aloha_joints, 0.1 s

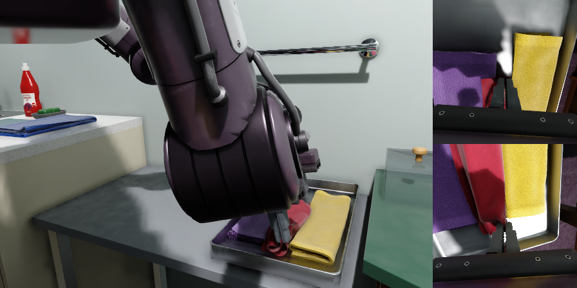R joints 15 4 -46 77 -18 -87 37, 432 -19 769, 11 -19 -98, 41 -88 22, 3. L joints 45 4 -34 29 -45 -44 -89, 617 93 760, 15 -17 -97, 44 -87 22, 3. Torso joints 820. Base. Camera 21 -429 1104, 53 81 -25, 83 -55 -4
[0.791, 0.062, -0.586, 0.500, -0.780, -0.772, -1.553, 0.02, 0.256, 0.077, -0.799, 1.346, -0.319, -1.518, 0.650, 0.03, 0.820, 0.000, 0.000, 0.000]

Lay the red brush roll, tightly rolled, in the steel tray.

[0.794, 0.056, -0.589, 0.478, -0.765, -0.759, -1.568, 0.01, 0.257, 0.077, -0.810, 1.336, -0.314, -1.509, 0.655, 0.01, 0.820, 0.000, 0.000, 0.000]
